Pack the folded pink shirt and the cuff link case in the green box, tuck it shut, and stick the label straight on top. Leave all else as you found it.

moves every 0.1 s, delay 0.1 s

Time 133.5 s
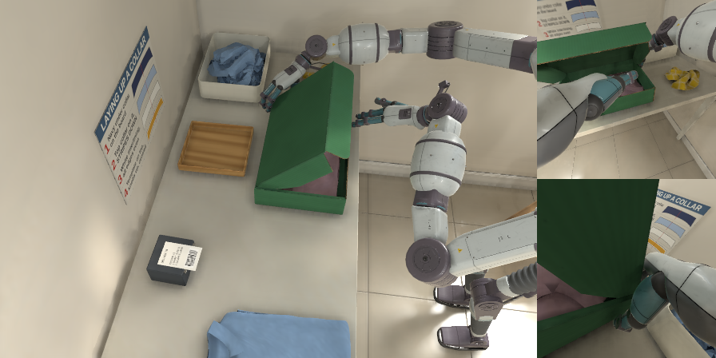C553 R514805570472594480423466447080t521507653i530608654m506608654e658744588 L608783523504591541599501488051t598407615i534342639m506328641e614773390

Lt426589527i497520510m500528510
Lt448550506m500518504
Lt471521497m500512502
Lt491508497
Lt494504499
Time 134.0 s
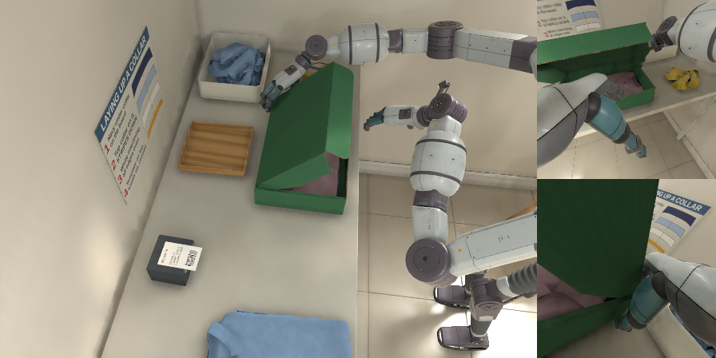C553 R514805570472594480423466447080t521507653i530608654m506608654e658744588 L608783523504591541599501488119t525511653i530370653m506368655e614773390

hold
hold
L500494501500500502500t500498501i500503501m500503500
L500486501500499505500t500494502i500506502m500502500
L501474502500499510500i500506501m500505500
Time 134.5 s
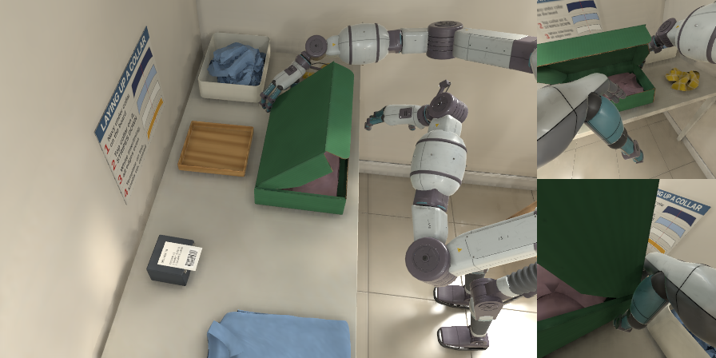C553 R514805570472594480423466447080t521507653i530608654m506608654e658744588 L608780523501591541599505488119t522512652i530373654m506371655e613772391

L502464502500500514500t500494501i500506501m500506500e486481513
L502457502500500517500t500495500i500504500m500509500e482474515
L500456503500500518500t499495500i500505500m500505500e482473516
L498457505500500518500t499493500i500507500m500506500e483472517
L494458506500499518500t500491500i500509500m500506500e484471516
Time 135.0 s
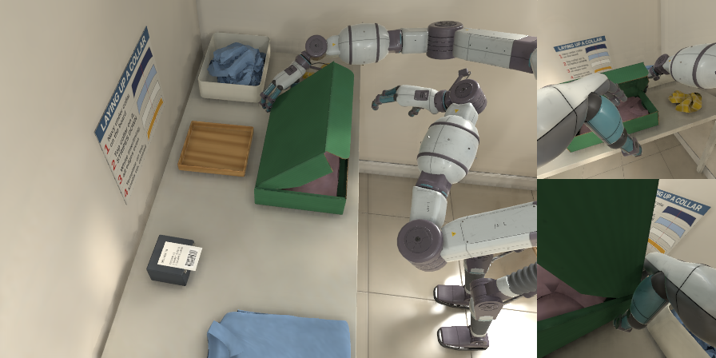C553 R514805570472594480423466447080t521507653i530608654m506608654e658744588 L607755525470586542592537489098t521501654i529384655m506381655e604760399

L486461509500499518500t500490500i500510500m500509500e484469513
L479465512500500517500t500490500i500510500m500510500e485469509
L470469515500500517500t500490500i500510500m500511500e486470505
L464471518501500517500t500491500i500510500m500511500e488471504
L460472519501500516500t500491500i500510500m500511500e489473503
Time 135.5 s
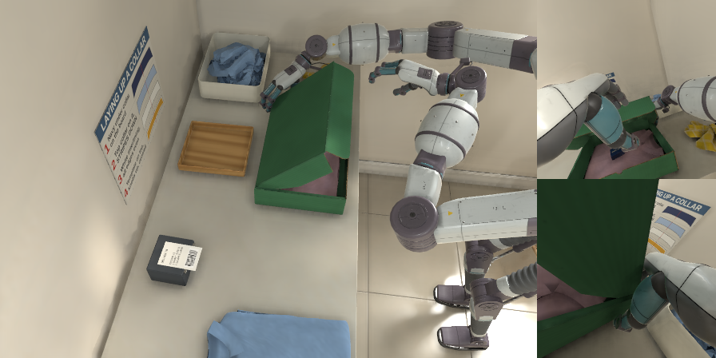C553 R514805570472594480423466447080t521507653i530608654m506608654e658744588 L593738532447574541578562489070t521487654i529398655m506395655e597743404

L460475518501500515500t500492500i500510500m500511500e491476502
L462484515501500512500t500491500i501505500m500505500e494483499
L465495512501500509500t500498500i501504500m500505500e497490496
L468505508t500498500m500503500e499497494
L471511505t500500499i500503499m500502499e500502493
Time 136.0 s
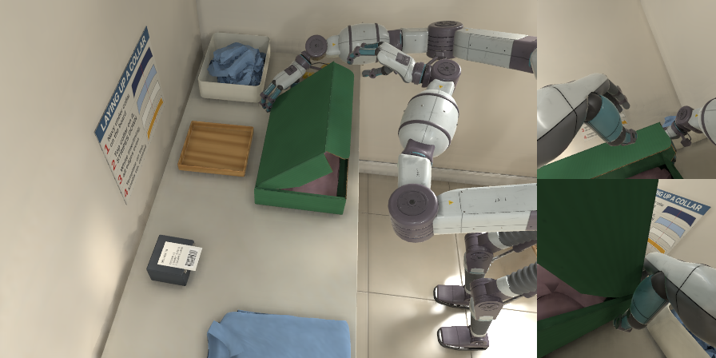C553 R514805570472594480423466447080t521507653i530608654m506608654e658744588 L573731539433562541564576490052t521479654i530407655m506406655e594735404

L479512503t500492499i499506499m500503500e500504494
L487508502t500498500i499500500m500501500e500503496
L494503500t500496500i500501500m500501500
Lt500502500i500497500
hold
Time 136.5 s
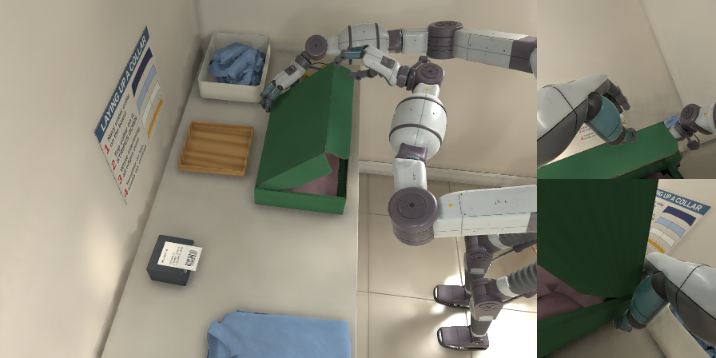C553 R514805570472594480423466447080t521507653i530608654m506608654e658744588 L567735540434562542564576490045t521474653i530410654m506408654e594736402

Li500498500m500499500
L500502501
L499508501
L498514501
L496515500e502506497
